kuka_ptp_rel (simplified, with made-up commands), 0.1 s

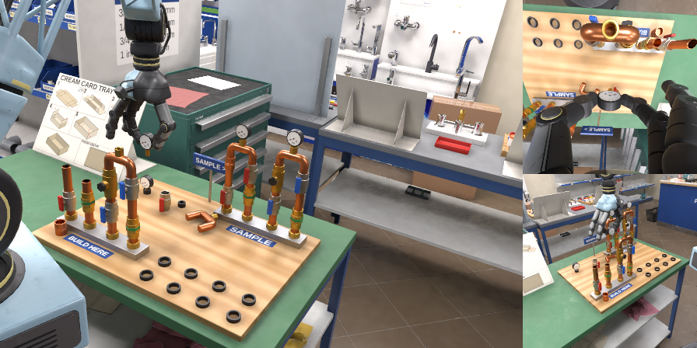R joints -19 30 24 107 -16 46 -57, 560 385 287, 1 1 -100, -31 95 0, 34, tips 0 -31 175, 30 95 176, 0 27 177, -30 100 174. Torso joints 594. Base. Camera -1 -558 718, 65 63 -42, 72 -69 9

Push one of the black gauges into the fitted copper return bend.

PTP_REL {A1 0.59, A2 -2.83, A3 0.86, A4 1.97, A5 1.25, A6 0.66, A7 -0.28}
GRIP(19.7)
SET_ring({ring_x 0.0, ring_y -1.6, ring_z 0.9})
